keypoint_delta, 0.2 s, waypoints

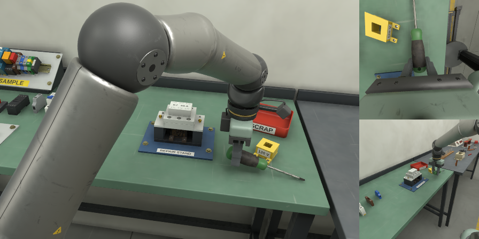R 156 487 606, 2 100 0, -17 0 -98, 32. Camera 535, 2 54 84, 100 -4 0

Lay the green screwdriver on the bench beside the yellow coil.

R494533501499500518493500485
